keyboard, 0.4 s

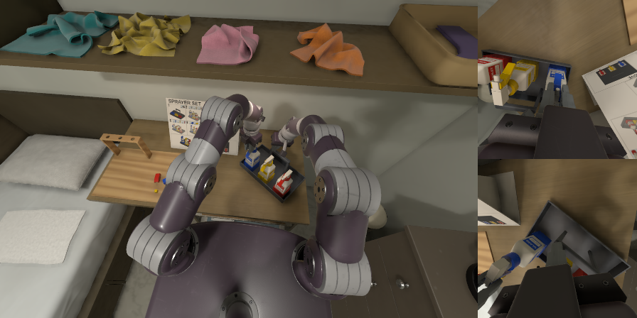R 183 754 567, -21 95 23, 98 21 2, 0. L 51 711 529, -2 100 -2, -69 0 73, 15. Base. Camera 916, 0 83 55, 100 0 0

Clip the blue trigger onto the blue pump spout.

L> a4 s4 x15
